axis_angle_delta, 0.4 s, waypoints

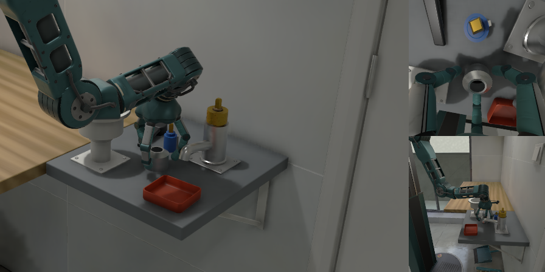R 461 67 905, 0 0 -100, -3 -100 0, 67, tips 0 -42 152, 36 21 152, -36 21 152. Base. Camera -416 -964 1606, 64 64 -43, 73 -68 8

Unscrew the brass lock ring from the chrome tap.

position: 1.5 -0.8 8.4; rotation: 0.00 0.00 -1.00 25.9; gripper: 7.0; thumb: 0.0 -0.2 0.0; index: 0.1 0.1 0.0; middle: -0.2 0.1 0.0
base: 0.0 0.0 0.0
